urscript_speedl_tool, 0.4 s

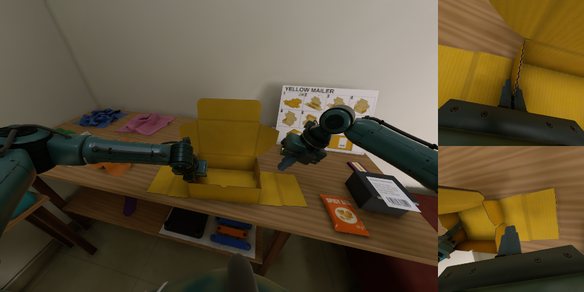R 214 349 358, -33 93 18, 93 35 -9, 0. L -91 435 401, 5 87 49, 100 0 -9, 3. Base. Camera 458, 0 59 81, 100 0 0

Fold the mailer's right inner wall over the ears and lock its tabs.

speedl(in_tool([-0.008, 0.229, -0.020, 0.78, 0.03, 0.10]), a=5) # right
rq_move(254) # right
speedl(in_tool([0.000, 0.000, 0.000, 0.00, 0.00, 0.00]), a=5) # left
rq_move(255) # left
set_base([0.000, 0.000, 0.000])
